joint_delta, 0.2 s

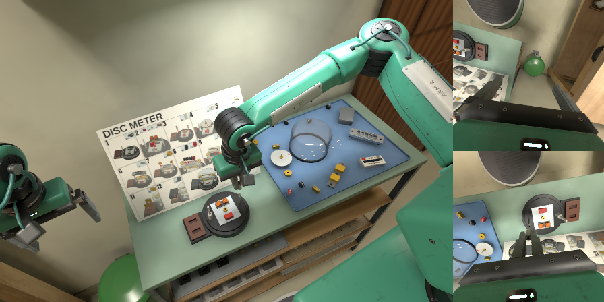R joints 105 12 -101 105 -77 79 -85, 470 55 141, 0 0 -100, 7 100 -1, 12. L joints 117 75 -96 110 -76 107 -144, 478 443 271, -1 -1 -100, 0 100 -1, 110. Torso joints 599. Base. Camera 109 242 763, 59 -26 -76, -48 -87 -7

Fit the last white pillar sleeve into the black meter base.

R486495491501484488507489 L500500500500500500501500 B500500500
